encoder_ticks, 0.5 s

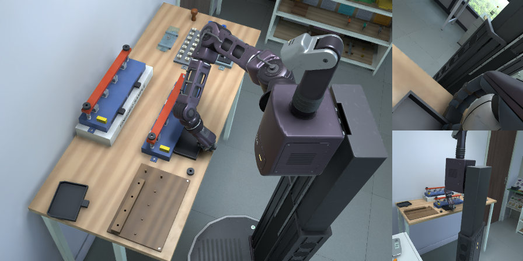R joints 64 63 -116 114 91 -61 -112, 227 -234 10, 6 -4 -100, -93 37 -7, 20, tips 12 22 105, 19 54 105, 5 55 105, -8 36 47, -18 35 43. Torso joints 826. Base. Camera 405 624 1284, -9 -59 -80, -100 5 8
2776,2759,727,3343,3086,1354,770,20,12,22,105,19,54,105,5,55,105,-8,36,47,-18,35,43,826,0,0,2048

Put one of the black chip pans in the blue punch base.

2791,2741,755,3257,3149,1315,692,5,13,42,99,18,44,102,4,46,102,-8,36,47,-18,35,43,826,0,0,2048
